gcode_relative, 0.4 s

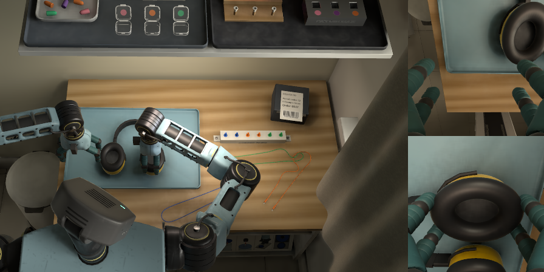R 458 -123 816, 1 1 -100, -100 4 0, 86, tips 22 -49 131, 19 53 131, -19 48 132, -19 -46 132. L 433 87 900, 0 0 -100, -4 -100 0, 88, tips 18 52 131, 19 -52 131, -19 -52 131, -19 53 131. Base. Camera -291 -157 2345, 47 -8 -88, -6 -100 6

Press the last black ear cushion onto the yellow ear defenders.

T1 G91 G1 X-0.3 Y0.6 Z-5.6 A0.0 B0.0 C0.0 S70.3
T1 M100 (thumb) 0.5 -1.1 -0.3
T1 M100 (middle) -1.0 -2.0 -1.5
T1 M100 (ring) -1.0 0.9 -1.4
T2 G91 G1 X-0.3 Y0.4 Z0.1 A0.0 B0.0 C0.0 S87.6
